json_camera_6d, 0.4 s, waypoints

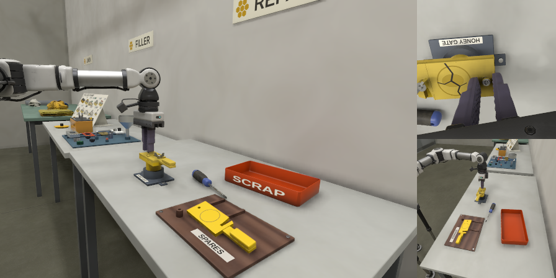R -201 28 807, -5 98 18, -73 -16 67, 17. Base. Camera 285, 4 -98 -19
{"arm": {"position": [-0.201, 0.028, 0.807], "rotation": [-0.686, 0.100, -0.720, -0.726, -0.159, 0.670], "gripper": 0.017}, "base": [0.000, 0.000, 0.000]}

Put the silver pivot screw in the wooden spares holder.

{"arm": {"position": [-0.201, 0.028, 0.807], "rotation": [-0.807, 0.069, -0.586, -0.588, -0.177, 0.789], "gripper": 0.000}, "base": [0.000, 0.000, 0.000]}
